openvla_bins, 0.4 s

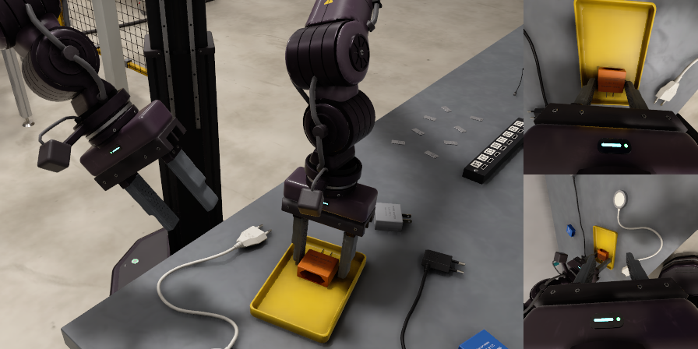R -88 40 630, 59 74 31, -76 39 51, 56. L 82 116 736, -4 86 51, -88 -27 39, 55. Camera 531, 0 -83 -56

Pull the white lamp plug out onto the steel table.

128 128 128 128 128 128 129 128 121 124 128 128 128 131
